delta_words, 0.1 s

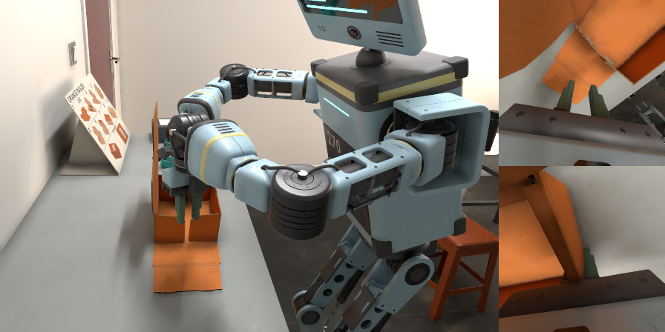R -133 575 1083, 13 99 3, -17 0 99, 10. L -101 473 792, 0 100 -1, 79 0 61, 28. Base. Camera 594, 3 39 92, 100 -8 0

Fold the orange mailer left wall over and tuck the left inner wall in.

R right 3 down 3 away 1 tipright 2 close 1 L right 2 down 2 near 21 ccw 9 close 7 B500500500
